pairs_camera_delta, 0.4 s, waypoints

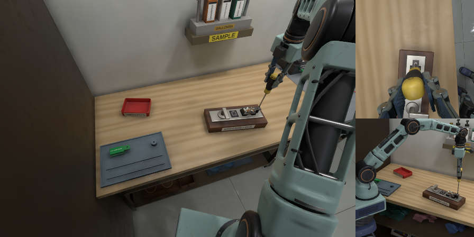R 402 -162 738, 5 60 80, 44 71 -56, 31. Base. Head 12 51. Camera 735, 0 -63 -78

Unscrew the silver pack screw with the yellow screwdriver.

position x=+6 y=+3 z=+0 rotation rx=-0.3 ry=-34.6 rz=-42.1 grip=-31 | base forward=+0 left=+0 turn_left=+0.0 | head pan=-0.1 tilt=-0.1
